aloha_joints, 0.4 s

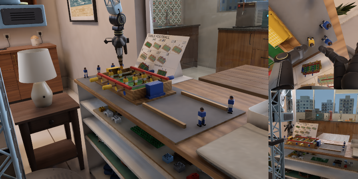R joints -22 58 3 100 8 15 -44, 699 307 109, 7 12 -99, 49 86 14, 32, tips 0 -29 176, 30 125 157, 0 27 178, -30 125 157. Torso joints 731. Base. Camera 53 -1098 420, 44 84 -32, 88 -48 -6
[-0.391, 1.009, 0.047, 1.743, 0.137, 0.270, -0.770, 0.21, 0.000, -0.029, 0.176, 0.030, 0.125, 0.157, 0.000, 0.027, 0.178, -0.030, 0.125, 0.157, 0.731, 0.000, 0.000, 0.000]

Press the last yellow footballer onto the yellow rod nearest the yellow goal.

[-0.387, 1.009, 0.049, 1.746, 0.136, 0.266, -0.773, 0.21, 0.000, -0.029, 0.176, 0.030, 0.124, 0.158, 0.000, 0.027, 0.178, -0.030, 0.125, 0.157, 0.731, 0.000, 0.000, 0.000]
